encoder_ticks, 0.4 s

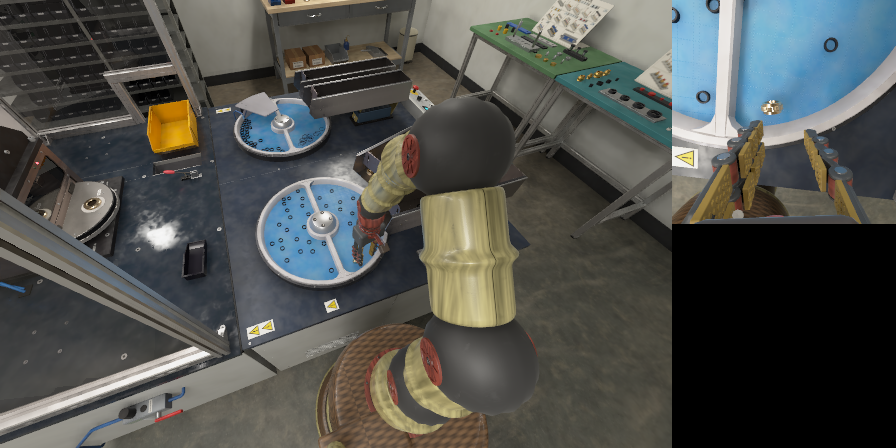R joints 11 2 40 112 -2 27 -20, 434 -81 84, -1 -2 -100, 19 -98 1, 45. Torso joints 263. Base. Camera 43 167 902, 55 -19 -81, -33 -94 0
2172,2073,2500,3318,2026,2350,1818,45,263,0,0,2048

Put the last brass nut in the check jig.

2143,2117,2512,3283,2047,2328,1820,45,263,0,0,2048
